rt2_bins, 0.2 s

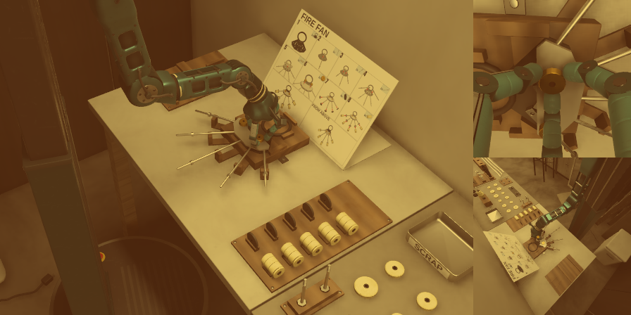R 447 46 69, 0 0 -100, -99 16 0, 24, tips 0 -20 153, 18 11 153, -18 10 153. Base. Camera 13 -1200 1324, 20 67 -71, 96 -27 1

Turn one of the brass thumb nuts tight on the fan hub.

0 128 129 126 128 128 63 244 128 136 124 118 122 123 138 122 123 128 128 128
